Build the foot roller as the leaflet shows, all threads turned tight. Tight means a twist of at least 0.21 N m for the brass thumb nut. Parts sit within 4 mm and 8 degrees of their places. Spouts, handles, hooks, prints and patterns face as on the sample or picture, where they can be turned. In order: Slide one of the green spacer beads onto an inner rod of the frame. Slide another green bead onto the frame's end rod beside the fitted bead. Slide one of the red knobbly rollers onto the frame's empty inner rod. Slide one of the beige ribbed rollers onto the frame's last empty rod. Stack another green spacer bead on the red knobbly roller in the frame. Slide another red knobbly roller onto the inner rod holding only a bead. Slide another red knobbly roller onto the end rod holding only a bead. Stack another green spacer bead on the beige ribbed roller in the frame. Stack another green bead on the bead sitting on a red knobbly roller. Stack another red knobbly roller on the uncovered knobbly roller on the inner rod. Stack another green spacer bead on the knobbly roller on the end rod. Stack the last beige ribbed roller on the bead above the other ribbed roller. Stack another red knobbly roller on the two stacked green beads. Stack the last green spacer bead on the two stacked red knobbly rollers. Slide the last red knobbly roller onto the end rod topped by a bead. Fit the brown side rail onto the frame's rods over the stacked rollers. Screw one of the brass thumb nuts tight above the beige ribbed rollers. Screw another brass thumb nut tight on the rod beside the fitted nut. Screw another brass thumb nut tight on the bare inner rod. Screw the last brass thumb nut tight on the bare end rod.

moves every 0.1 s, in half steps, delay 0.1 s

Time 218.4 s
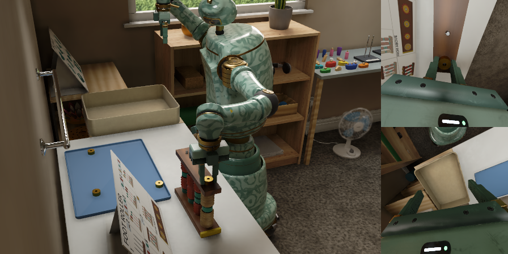C528 R469636714500600500515500401110e468603783 L513690509501600500599499513028e560647562

L500500500500606500500
L500500500500608500500
L500500500500608500500
L500500500500608500500
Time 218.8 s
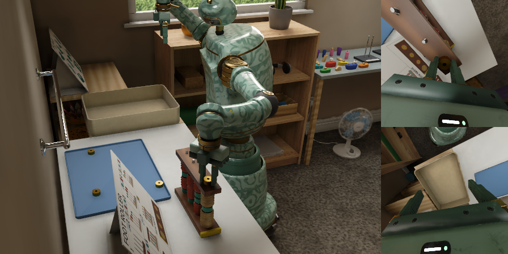C528 R469636714500600500515500401110e468603783 L513690509501600499578499438028e560648562

L500500500500606500500e498508497
L500500500500606500500
L500500500500608500500
L500500500500608500500
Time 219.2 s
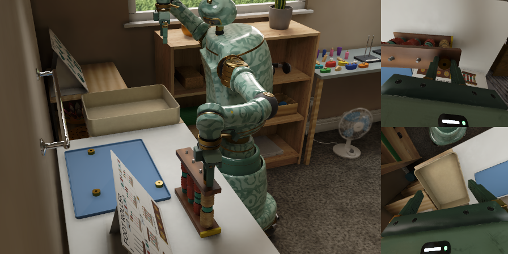C528 R469636714500600500515500401110e468603783 L513690509501600499509499400028e560649562

L500500500500606500500
L500500500500606500500
Re499500498 L500500500500606500500e497510499
L500500500500608500500
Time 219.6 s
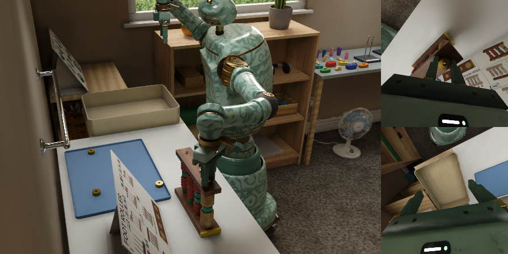C528 R469636714500600500515500401110e468603783 L513690509500600500435500424028e560650562

L500500500500608500500
L500500500500606500500
L500500500500606500500
L500500500500608500500
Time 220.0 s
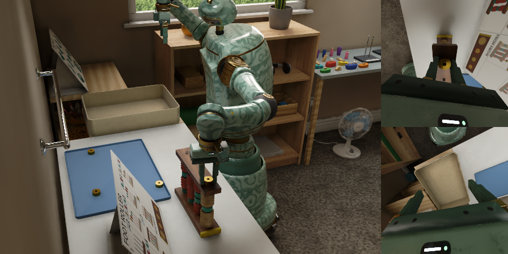C528 R469636714500600500515500401110e468603783 L513690509500600500400500494028e560651561

L500500500500608500500e500506500
L500500500498608501500
L500500500498606501500
L500500500500606500500
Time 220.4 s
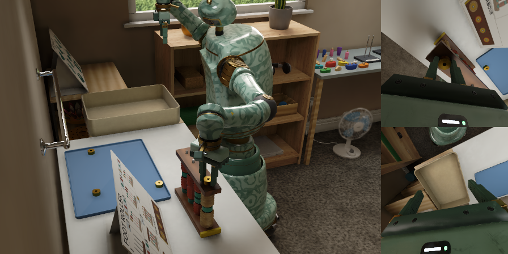C528 R469636714500600500515500401110e468603783 L513690509501600500427500568028e559652561

Re498500501 L500500500500600500500e497508499
L500500500500562500500
L500500500500522500500
hold
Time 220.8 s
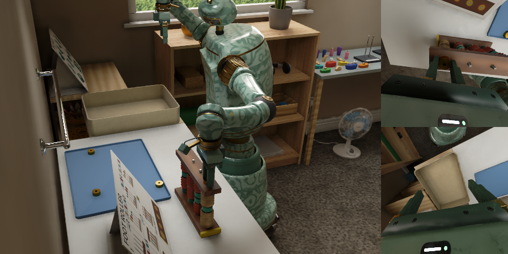C528 R469636714500600500515500401110e468603783 L513690509501600500477500597028e559652561

hold
L500500500500500500514
hold
hold
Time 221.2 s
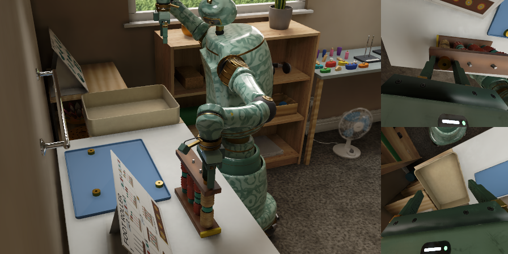C528 R469636714500600500515500401110e468603783 L513690509501600501477500597042e559652561

hold
L503498501500492500500
L501500502500456500500
L500500500500418500500
L500498500500400500500
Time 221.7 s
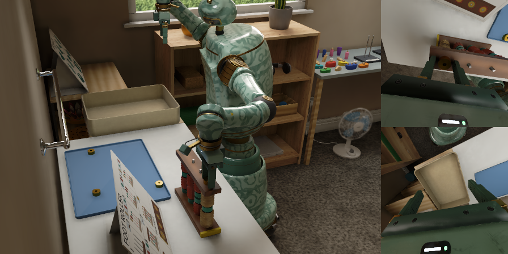C528 R469636714500600500515500401110e468603783 L513691509501600501456500590042e559652561

L500498500498396501500
L501500502498396501500
L503500501500396500500
L500498500500396500500e499500498
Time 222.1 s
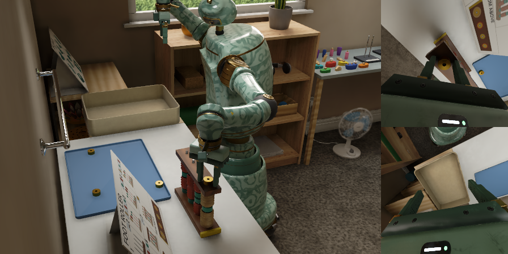C528 R469636714500600500515500401110e468603783 L513690509500600500405501533042e560651561

Re505494502 L500498500500396500500
L500498500500396500500
L501498502500394500500
L501500502500396500500e499500498
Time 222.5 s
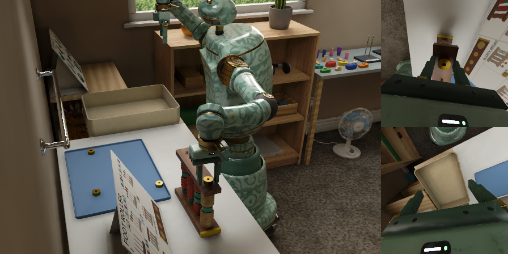C528 R469636714500600500515500401110e469602783 L513690509501600499406500465042e560650561

L500500500500396500500
L502500499500396500500
L503498501500396500500
L501498502500396500500
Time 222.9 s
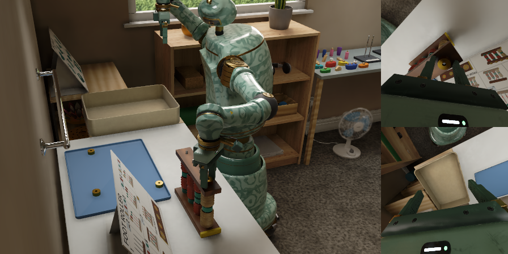C528 R469636714500600500515500401110e469603783 L513690509501600499467500405042e560649562

L498500501500396500500e499500498
L500500500501396502500
L503498501501396502500
L503498501500396500500
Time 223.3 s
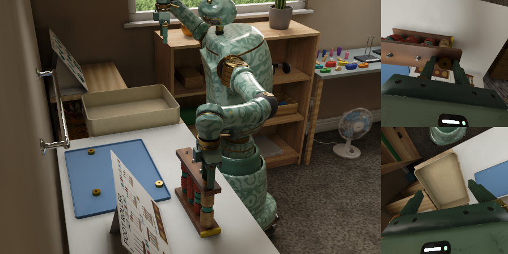C528 R469636714500600500515500401110e469602783 L513690509501600500544499410042e560649562

L500498500500396500500
L498500501500396500500e499504498
L501500502500396500500
L501498502500396500500
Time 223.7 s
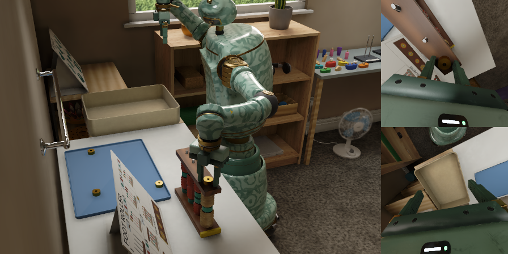C528 R469636714500600500515500401110e469602783 L513690509501600500591499458042e560648561

L501498502500402500500
L500498500500438500500
hold
hold
